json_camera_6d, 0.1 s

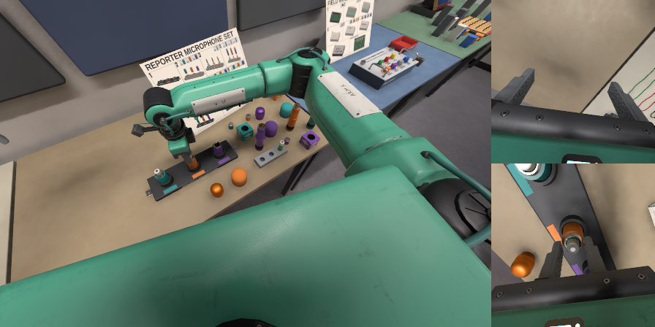R -198 -27 566, 1 50 87, -30 -82 48, 32. L -555 -12 319, 0 51 86, -58 70 -42, 110. Base. Camera 569, 0 -50 -86
{"right": {"position": [-0.198, -0.027, 0.566], "rotation": [-0.953, 0.264, -0.146, -0.302, -0.825, 0.478], "gripper": 0.032}, "left": {"position": [-0.555, -0.012, 0.319], "rotation": [0.815, 0.497, -0.297, -0.579, 0.699, -0.420], "gripper": 0.110}, "base": [0.000, 0.000, 0.000]}

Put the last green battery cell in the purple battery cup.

{"right": {"position": [-0.198, -0.029, 0.561], "rotation": [-0.953, 0.264, -0.147, -0.302, -0.825, 0.478], "gripper": 0.032}, "left": {"position": [-0.555, -0.012, 0.319], "rotation": [0.815, 0.498, -0.296, -0.579, 0.698, -0.420], "gripper": 0.110}, "base": [0.000, 0.000, 0.000]}
